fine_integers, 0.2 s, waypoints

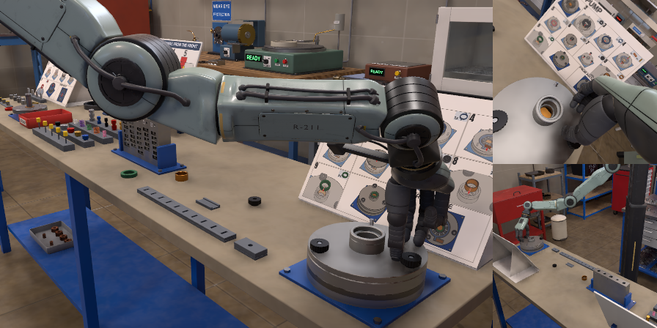R 769 138 78, 0 0 -100, 44 90 0, 45, tips 23 24 149, 31 88 150, 8 88 150, -14 49 80. Base. Camera 622 -575 430, -14 94 -31, 99 15 0
76881,13845,7756,7047,30567,-13,4470,2341,2422,14881,3065,8813,14986,765,8791,14993,-1366,4862,7982,0,0,0

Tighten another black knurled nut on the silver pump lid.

78665,14837,7642,7038,30558,42,3694,2140,3222,14781,3064,8789,15001,763,8807,14999,-1368,4861,7991,-12,0,-1
